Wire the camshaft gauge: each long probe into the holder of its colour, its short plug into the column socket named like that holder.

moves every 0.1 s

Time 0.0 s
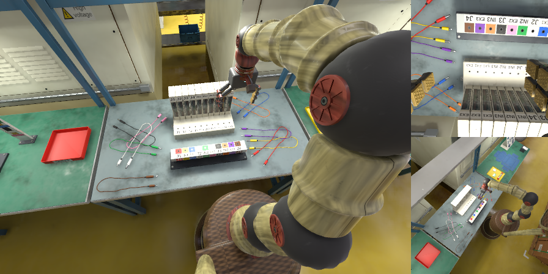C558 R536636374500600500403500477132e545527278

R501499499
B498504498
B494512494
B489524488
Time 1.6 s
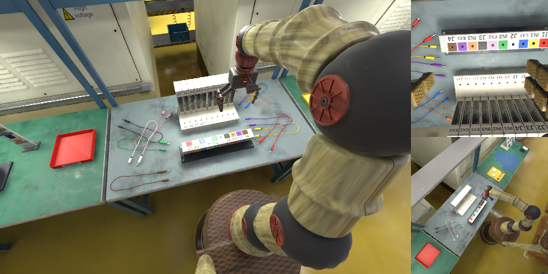C558 R536636374500600500403500477132e544527277

hold
hold
hold
hold
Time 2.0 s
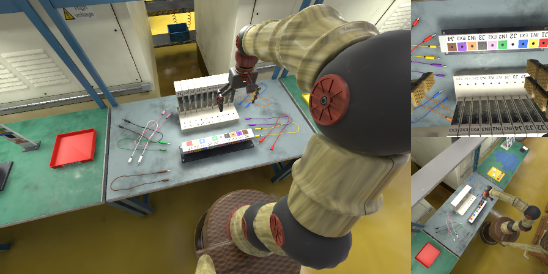C558 R536636374500600500403500477132e545527278

hold
R488503492501507500460
R474509486502515501460
R461519480502520500460
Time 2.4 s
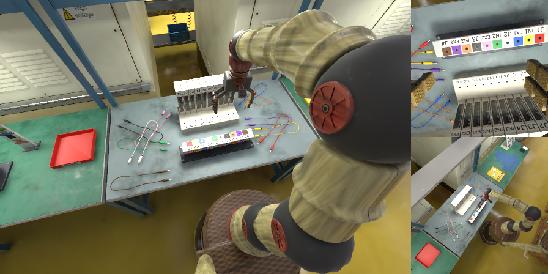C558 R529639371500600501400500490132e544527276

R456527477502521500500
R454533476502520500500
R454534476503520501460
R455533475503520501460
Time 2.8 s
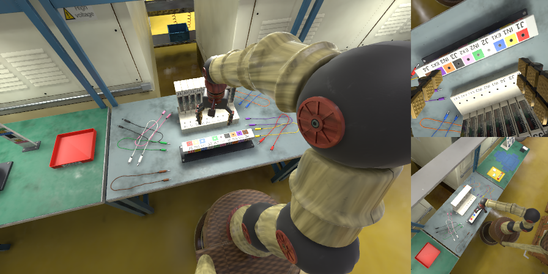C558 R511653361502600504402502520109e541528275

R456533473503520501460
R456533473503519501460
R456533473503519501460
R456533473502519501460
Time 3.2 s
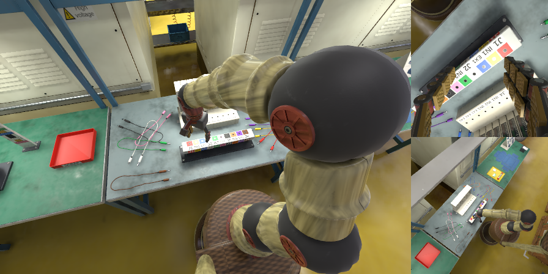C558 R493666351505600508411501546073e534530278

R456533473502519501462
R456533473503519501500
R456533472503520501500
R457533471503520501500
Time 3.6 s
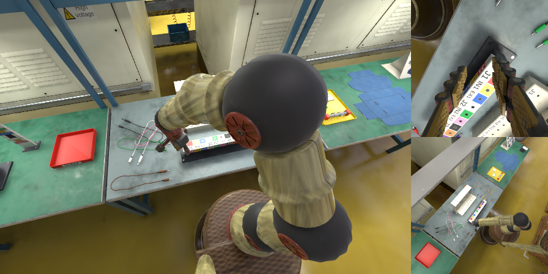C558 R475680340508599510427499568039e523535283

R457533471503520501500
R457533471503520501500
R457533471503520501500
R458534471503521501500
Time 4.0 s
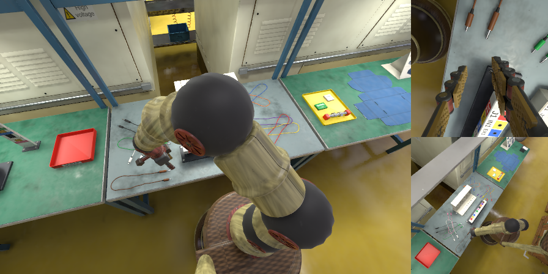C558 R460692330512599512446496584039e507543285

R459534472503522500500
R464534474504521500500
R470532477504520500500
R481527484503517500500
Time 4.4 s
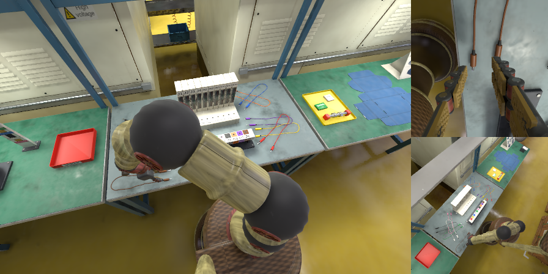C558 R444708319518598513476491597039e490554285

R490519492502513501500
R497510497501507501500
hold
hold
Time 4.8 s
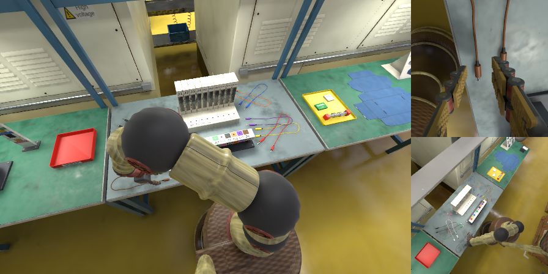C558 R442712318519597513484490598039e485559285

hold
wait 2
R502497500
R502497499
hold
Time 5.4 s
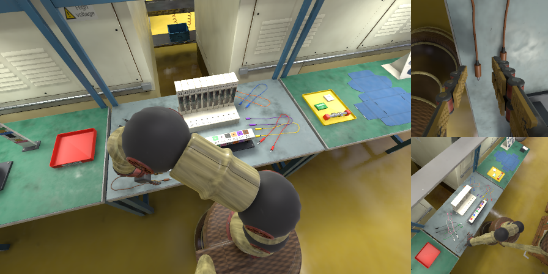C558 R442712318518597513484490598039e485558285

R501498499
hold
hold
R504503499499500500482
R506508499
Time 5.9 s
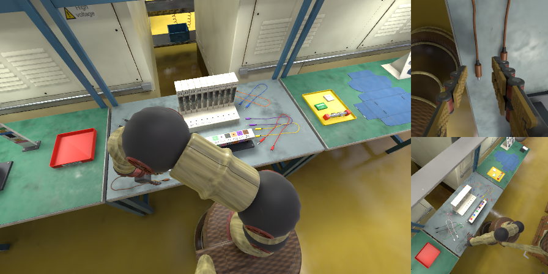C558 R443713318518598512484491598039e485558285

R508512499
R507512500
R506513500
R505514501
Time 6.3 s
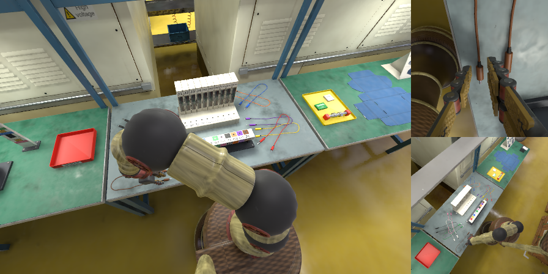C558 R445719318518598512484491598021e483561287

R505514501
R504511501
R502507500500499501500
R501504500
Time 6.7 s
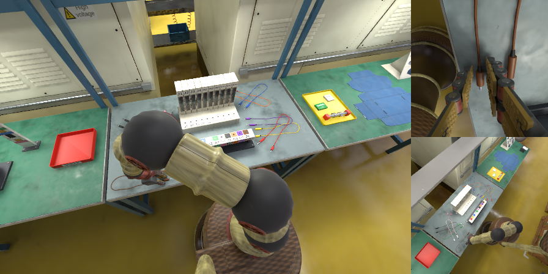C558 R446723319518598512484491598021e482565288

hold
hold
R501499499501500500486
hold
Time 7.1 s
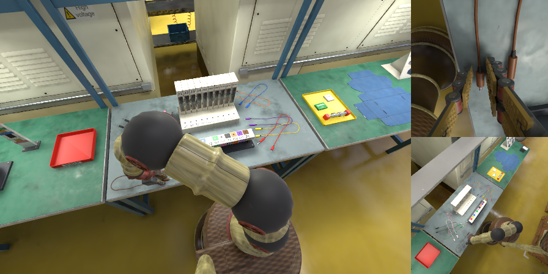C558 R446724319518598512483491598021e481565289

hold
hold
hold
hold
